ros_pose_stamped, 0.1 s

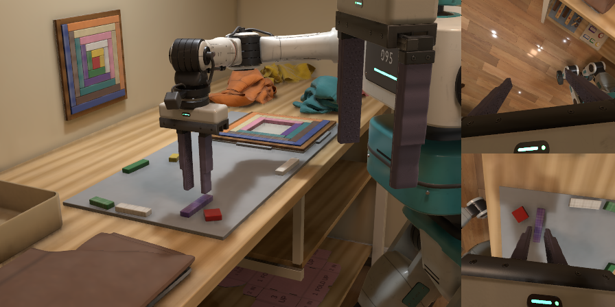R 491 -92 59, -1 0 -100, 77 -64 -1, 30. L 369 450 301, 0 0 -100, 0 -100 0, 128. Base. Camera 620 998 507, -17 -93 -33, -98 19 -2
right_pose: {position: {x: 0.4911, y: -0.0917, z: 0.0591}, orientation: {x: -0.905, y: -0.425, z: 0.007, w: 0.001}}
right_gripper: {position: 0.0297}
left_pose: {position: {x: 0.3694, y: 0.4498, z: 0.3010}, orientation: {x: -1.000, y: 0.000, z: 0.000, w: 0.000}}
left_gripper: {position: 0.1280}
base: {forward: 0.0000, left: 0.0000, turn_left: 0.000}

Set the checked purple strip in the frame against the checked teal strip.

right_pose: {position: {x: 0.4939, y: -0.0886, z: 0.0590}, orientation: {x: -0.905, y: -0.426, z: 0.003, w: 0.000}}
left_pose: {position: {x: 0.3692, y: 0.4499, z: 0.3011}, orientation: {x: -1.000, y: 0.000, z: 0.000, w: 0.000}}
